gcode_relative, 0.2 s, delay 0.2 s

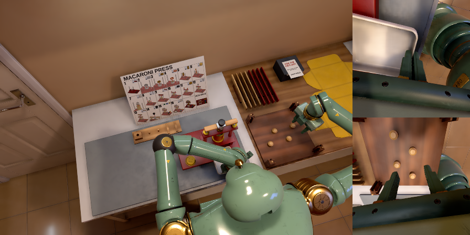R 385 -408 182, 0 0 -100, -97 -23 0, 50. L 299 -57 59, 0 0 -100, -100 1 0, 2. Base. Camera 75 193 1240, 43 -6 -90, -26 -96 -5

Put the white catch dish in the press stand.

T2 G91 G1 X17.4 Y0.7 Z-0.6 A0.0 B0.0 C0.0 S0.2
